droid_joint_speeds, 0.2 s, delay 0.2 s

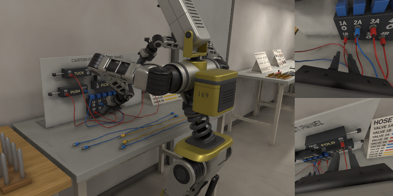R joints 115 45 -99 101 70 -71 62, 581 -198 322, 71 -2 -70, -3 -100 0, 27. L joints 99 13 -128 96 -136 71 -85, 558 104 69, 71 24 -66, 0 -94 -34, 24. Torso joints 442. Base. Camera -539 887 526, 67 -69 -27, -72 -70 2

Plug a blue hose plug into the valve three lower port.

[0.08, 0.07, -0.23, 0.44, -0.15, -0.33, 0.75, 0.76, -0.03, -0.02, 0.18, 0.36, 0.30, 0.65, 0.66, 0.78, -0.003, 0.000, 0.000, 0.00]
